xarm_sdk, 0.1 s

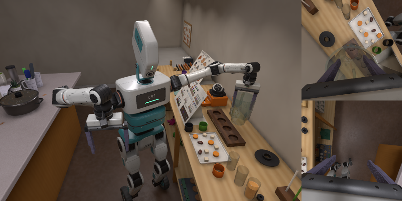R 430 -360 362, 0 0 -100, -42 -91 0, 128. L 421 500 278, 0 0 -100, -79 -62 0, 90. Base. Camera 1014 -480 932, -75 41 -51, 49 87 -2
right.set_servo_cartesian([430.3, -359.6, 361.7, 179.8, -0.1, -24.8])
right.set_gripper_position(850)
left.set_servo_cartesian([420.5, 500.0, 278.3, 179.8, 0.2, -51.7])
left.set_gripper_position(600)
base.move(0.0, 0.0, 0.0)

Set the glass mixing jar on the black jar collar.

right.set_servo_cartesian([429.7, -359.9, 361.9, 179.8, -0.1, -24.8])
left.set_servo_cartesian([420.0, 499.7, 281.0, 179.8, 0.3, -51.7])
left.set_gripper_position(697)
base.move(0.0, 0.0, 0.8)
